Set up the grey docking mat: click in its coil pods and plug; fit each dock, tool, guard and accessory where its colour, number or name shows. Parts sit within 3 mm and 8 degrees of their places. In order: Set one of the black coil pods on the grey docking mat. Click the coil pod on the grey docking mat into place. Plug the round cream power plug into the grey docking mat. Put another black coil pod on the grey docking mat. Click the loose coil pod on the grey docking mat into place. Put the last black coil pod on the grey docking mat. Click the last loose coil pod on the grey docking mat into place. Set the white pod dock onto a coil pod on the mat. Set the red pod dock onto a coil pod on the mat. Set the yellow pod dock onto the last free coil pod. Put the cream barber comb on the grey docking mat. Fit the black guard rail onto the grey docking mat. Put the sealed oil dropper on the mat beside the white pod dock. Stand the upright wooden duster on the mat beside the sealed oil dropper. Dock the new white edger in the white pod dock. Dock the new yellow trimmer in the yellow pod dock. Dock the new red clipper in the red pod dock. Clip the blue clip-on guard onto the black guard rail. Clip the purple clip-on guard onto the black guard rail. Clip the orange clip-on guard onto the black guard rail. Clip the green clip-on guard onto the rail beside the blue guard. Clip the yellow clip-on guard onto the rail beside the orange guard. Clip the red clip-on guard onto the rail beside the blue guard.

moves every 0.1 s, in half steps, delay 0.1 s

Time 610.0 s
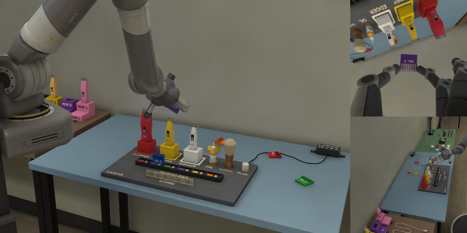C520 R501615613531547583419468549042t500466675i530611667m500531678r470611667e461498509

R535556439504492463500e556578447
R522570469503496480500
R508568491
R500566500
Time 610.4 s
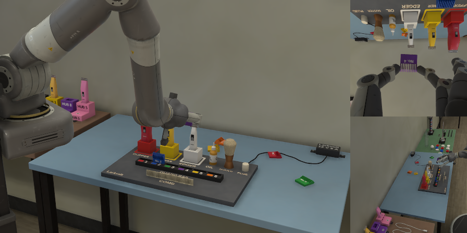C520 R509625600536534587409492541042t500466675i530611667m500531678r470611667e471512499

R500566500
R501566498
R500564500
R500566500
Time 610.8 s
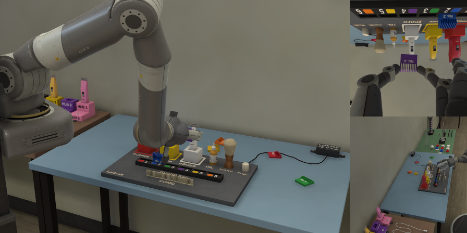C520 R509639600537533587409492541042t500466675i530611667m500531678r470611667e481527498

R500566500
R500564500
R498562499e520562498
R498550499e514552497
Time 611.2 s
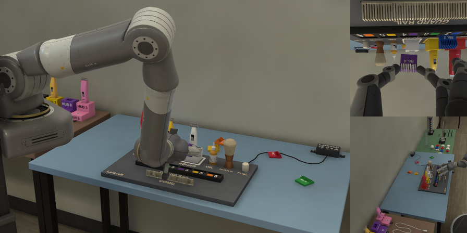C520 R509654600537534587409492541042t500466675i530611667m500531678r470611667e487541499

R500538500
R500520500
R500506500
hold
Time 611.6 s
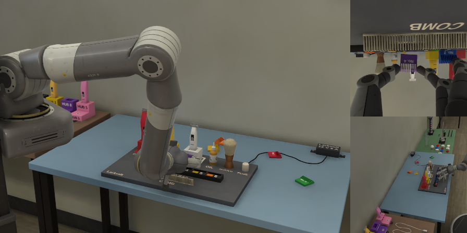C520 R509663600537534587409492542042t500466675i530611667m500531678r470611667e489550499

hold
R499504502
R497510501501500498500
R500510500
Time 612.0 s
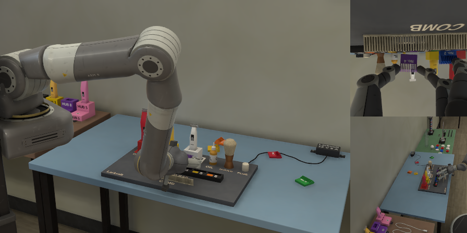C520 R509663600537534587409492542042t500466675i530611667m500531678r470611667e490550499

R503508499
R501506498
R500506500
R500510500
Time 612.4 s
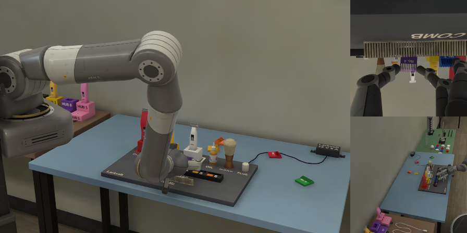C520 R509665600537533587409492542042t500466675i530611667m500531678r470611667e490553499

R500512500
hold
hold
R500500500
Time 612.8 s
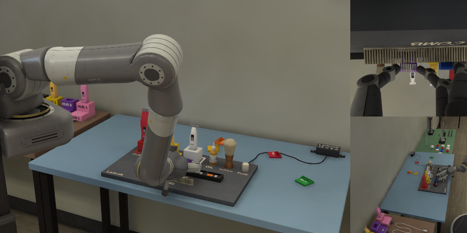C520 R509667600537533587409492542042t500466675i530611667m500531678r470611667e490555499

hold
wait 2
Rt500501500m500498500
Rt500501500m500499500
Rt500498500m500501500
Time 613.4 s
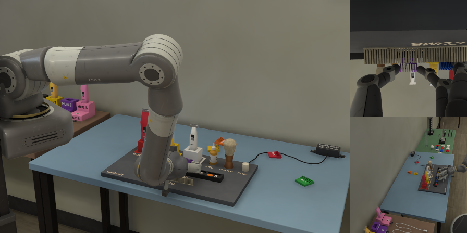C520 R509667600537533587409492542043t500466676i530611667m500532678r470611667e490555499

Rt500497500m500503500
Rt500496500m500504500
hold
Rt500497500i500507495m500503500r500506496
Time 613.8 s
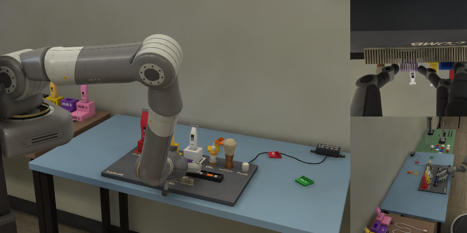C520 R509667600537533587409492542049t500463676i530611667m500535678r470611667e490555499

Ri500510493r500509493
Ri500510492r500510492
Ri500507494r500507494
R500490500r500505496
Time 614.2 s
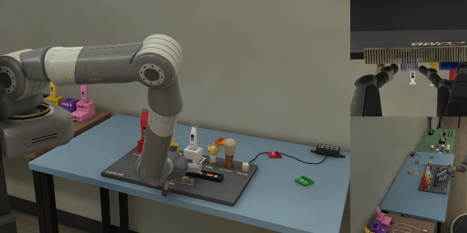C520 R509667600537533587409492542053t500461676i530621660m500537678r470620660e490555499

R500476500i500503498
R500450500
R497418501
R500398500
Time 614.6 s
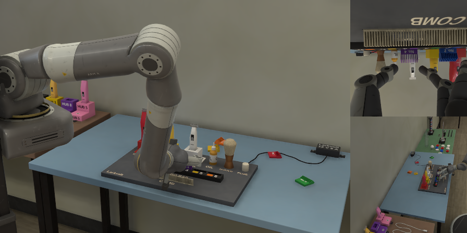C520 R509659600537533587409492542053t500461676i530625657m500537678r470624657e489549499

R500392500e457398494
R499410502e459416491
R499438502e470444496
R500468500e484472499
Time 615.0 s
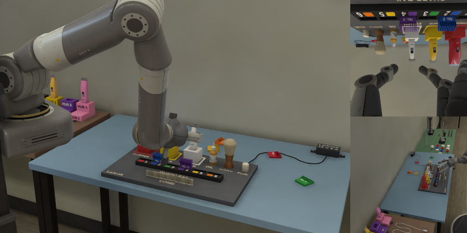C520 R509638600537534586409493542053t500461676i530625657m500537678r470624657e480527498

R500488500
hold
hold
hold
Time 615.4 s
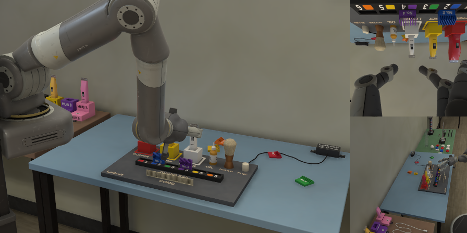C520 R509635600537533587409492542053t500461676i530625657m500537678r470624657e478522498

B504500500
B516500500
B531500500
B544500498
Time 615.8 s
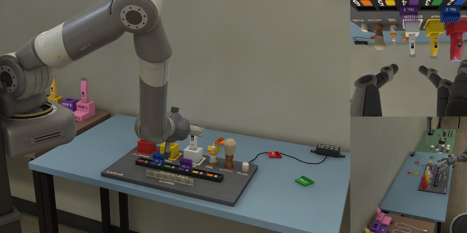C520 R511634603537533587409493541053t500461676i530625657m500537678r470624657e481523500

B550500498
B549500498
B541500499
B528500499
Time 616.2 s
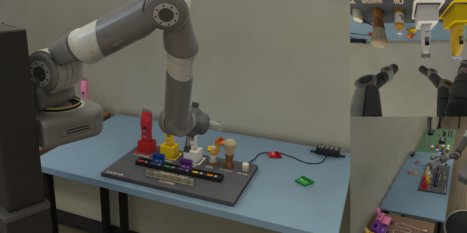C520 R529635617537533587409492541053t500461676i530624657m500537678r470624657e496523513

B513500499
hold
hold
hold
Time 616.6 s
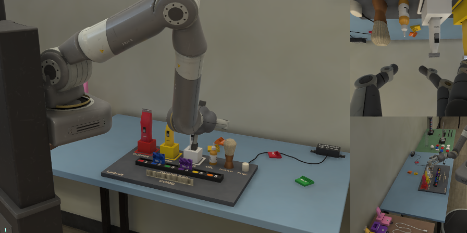C520 R533635619537533587410492542053t500461676i530624657m500537678r470624657e502523518

hold
hold
hold
hold
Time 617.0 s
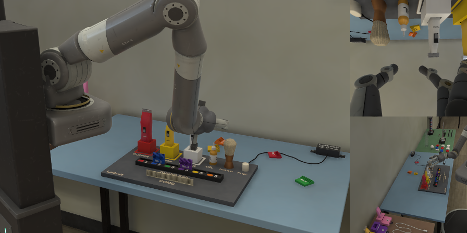C520 R532635620537533587409492542053t500461676i530624657m500537678r470624657e502523518

hold
R501492506497502505500
R503486511491504511500
R505496526480508525500
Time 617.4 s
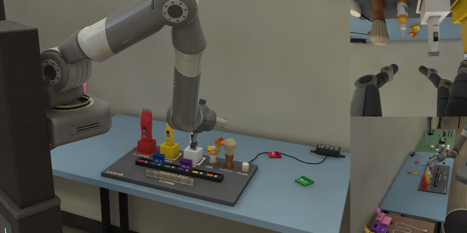C520 R533634621537536586410491543053t500461676i530624657m500537678r470624657e501521519

R508508540471514539500
R512516550464520543500
R513520548460524546500
R510518548462526542500
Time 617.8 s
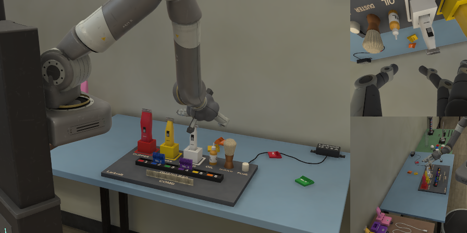C520 R535637629532564570421477557053t500461676i530624657m500537678r470624657e496507535

R509518546464526536500
R509518543464524532500
R507516537468524525500
R508516533473524521500
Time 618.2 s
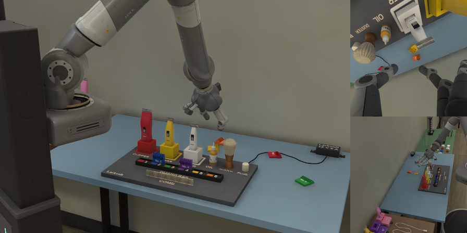C520 R537642639523586545440476576053t500461676i530624657m500537678r470624657e491501557

R508516533474524519500e491514584
R510522541471530520500e497528589
R513528551468536518500e499544600
R513532559467542515500e502560604
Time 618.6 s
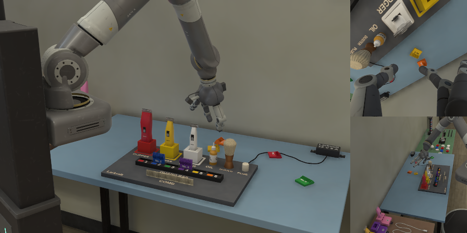C520 R539646647515596522462485591053t500461676i530624657m500537678r470624657e489504577

R515536563470548507500e501574606
R517540567473554502500e494586613
R518548577481560493500e478592616
R518554586487564483500e465600615
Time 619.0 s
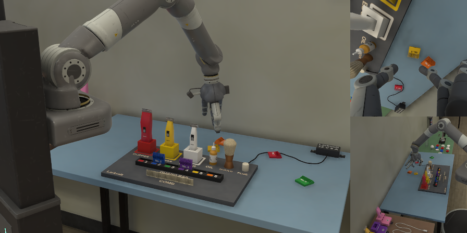C520 R542654661513599495501505600053t500461676i530624657m500537678r470624657e489520601

R516554585493564477500e459606604
R518552582499560471500e458608587
R516550569502550473500
R510542544504530482500
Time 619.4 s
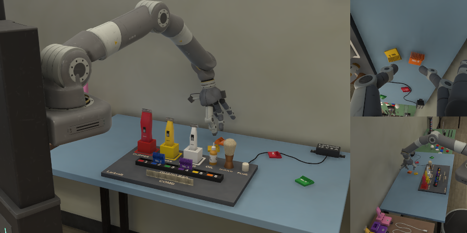C520 R545665680524595482548505588053t500461676i530624657m500537678r470624657e481543623

R506528520502514489500
R504514505
R503506499501500498500
hold
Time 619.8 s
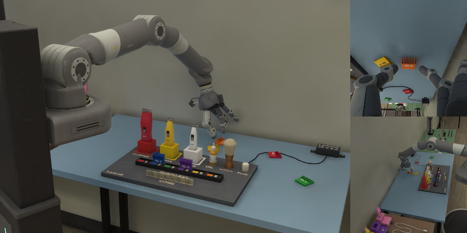C520 R546670684528594480557501582053t500461676i530624657m500537678r470624657e477556629

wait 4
R501500498
hold
hold
R501514498500502500500
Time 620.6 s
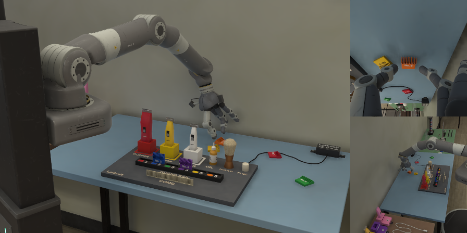C520 R547670684528594480557500582053t500461676i530624657m500537678r470624657e477555629

R503526499
R503532499
R501528498
R499516497
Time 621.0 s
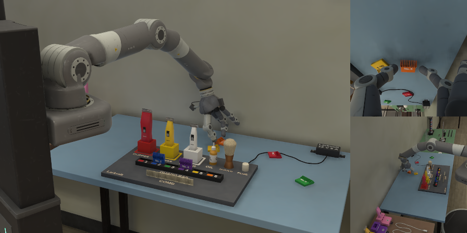C520 R547675684528594480558500582053t500461676i530624657m500537678r470624657e478559629

R500504500
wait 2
R500500500
hold
Rt500508500m500491500
Rt500501500m500497499
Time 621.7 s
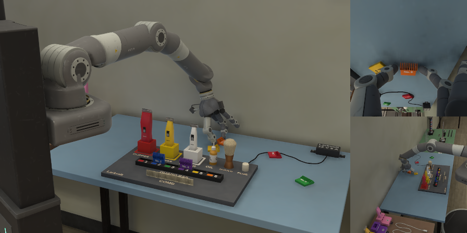C520 R547677684528594480558500582053t500461676i530624657m500537678r470624657e478561629

Rt500503500i500497502m500495499r500495504
Rt500503500i500495504m500495499r500493506
Ri500494505r500493506
Ri500492506r500493505
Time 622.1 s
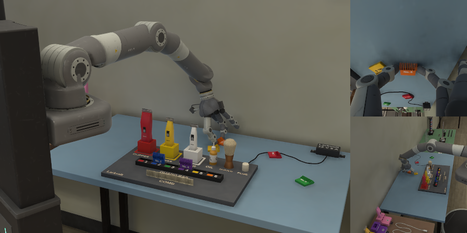C520 R547677684528594480558500582043t500465676i530621660m500531677r470619661e478561629

R500492500t500503499i500492506r500494505
R500476500r500495504
R500448500t500503499i500496503
R498418499m500496499r500499500
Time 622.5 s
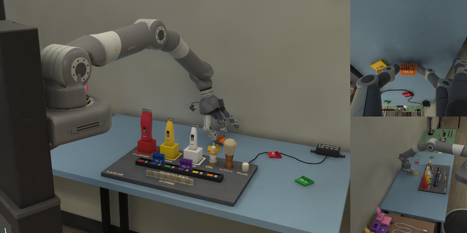C520 R547674684528594480558500582042t500465676i530613666m500531678r470613667e478559629

R500396496503502499500
R498386487506504499500r500499500
R496402472511508497500
R495438455521514496500
